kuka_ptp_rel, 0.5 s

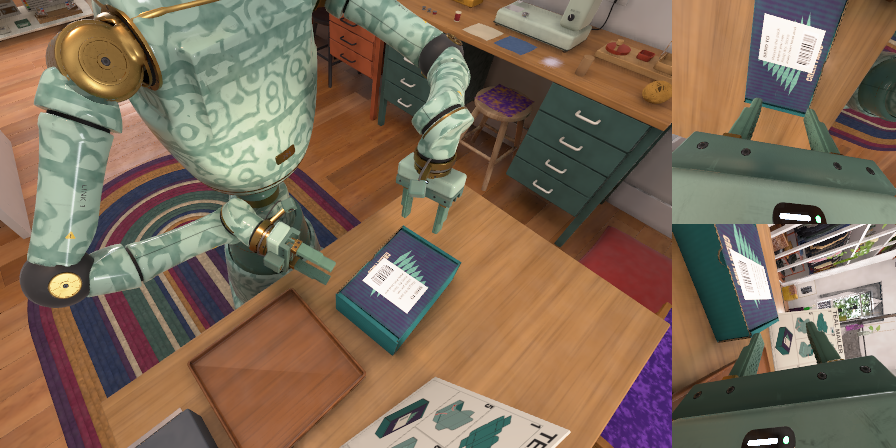R joints 29 50 -89 124 -34 -80 36, 390 -147 140, 95 22 -20, 21 -1 98, 60. L joints 69 19 -70 93 101 -115 13, 481 41 195, 10 -11 -99, -99 3 -10, 60. Torso joints 393. Base. Camera 630 -404 746, -39 47 -79, 77 63 0

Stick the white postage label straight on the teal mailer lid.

END
